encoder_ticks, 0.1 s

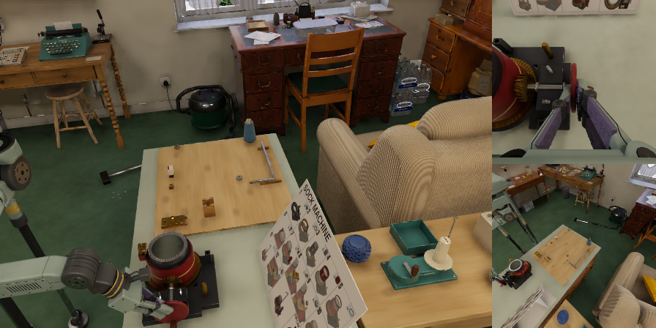R joints 101 83 -81 93 -90 65 -9, 679 -443 84, 58 2 -82, 0 -100 -3, 8. Torso joints 611. Base. Camera 839 -1047 942, 10 80 -59, 98 -17 -5
3198,2990,1127,3109,1026,2784,1942,8,611,0,0,2048

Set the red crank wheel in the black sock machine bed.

3198,2989,1125,3108,1027,2785,1941,0,611,0,0,2048
